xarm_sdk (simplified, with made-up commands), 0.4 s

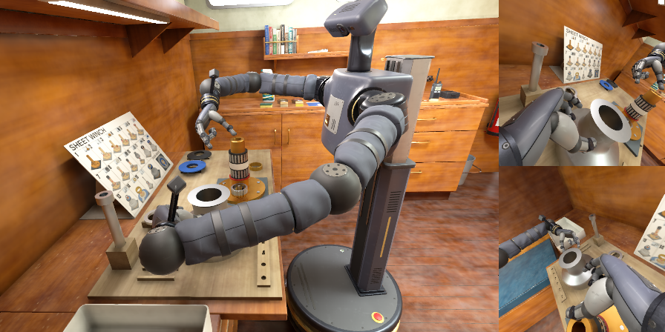R 509 99 245, -58 56 -60, 78 60 -19, 54, tips 15 0 125, 15 94 126, 7 43 74, -10 40 64, -21 39 59. L 580 343 144, -46 -75 -47, -86 52 1, 44, tips 15 -6 125, 15 -87 126, 6 -43 74, -10 -40 66, -21 -40 59. Base. Camera 454 867 510, -4 -90 -43, -100 6 -4
right.set_servo_cartesian([508.5, 98.8, 245.2, -162.7, -51.3, 114.0])
right.set_gripper_position(475)
right.move_thumb(15.5, -0.1, 124.7)
right.move_index(14.7, 93.8, 125.6)
right.move_middle(6.7, 43.3, 73.8)
right.move_ring(-9.7, 39.8, 64.4)
right.move_little(-21.2, 38.9, 59.2)
left.set_servo_cartesian([580.3, 342.9, 143.6, 179.2, -61.9, -120.3])
left.set_gripper_position(392)
left.move_thumb(15.4, -5.8, 124.5)
left.move_index(15.2, -86.9, 125.6)
left.move_middle(5.9, -43.3, 74.1)
left.move_ring(-9.6, -40.2, 66.1)
left.move_little(-21.0, -39.6, 59.0)
base.move(0.0, 0.0, 0.0)

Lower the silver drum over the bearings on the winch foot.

right.set_servo_cartesian([506.3, 142.9, 235.8, -166.0, -48.4, 98.5])
right.set_gripper_position(479)
right.move_thumb(15.5, -0.3, 124.7)
right.move_index(14.7, 93.9, 125.6)
right.move_middle(6.7, 43.2, 73.9)
right.move_ring(-9.7, 39.8, 66.4)
right.move_little(-20.9, 38.9, 59.5)
left.set_servo_cartesian([580.5, 343.3, 143.5, 179.3, -61.9, -120.3])
left.set_gripper_position(391)
left.move_thumb(15.4, -5.3, 124.5)
left.move_index(15.2, -87.0, 125.5)
left.move_middle(5.7, -43.5, 73.8)
left.move_ring(-9.7, -40.1, 65.9)
left.move_little(-20.7, -39.6, 59.0)
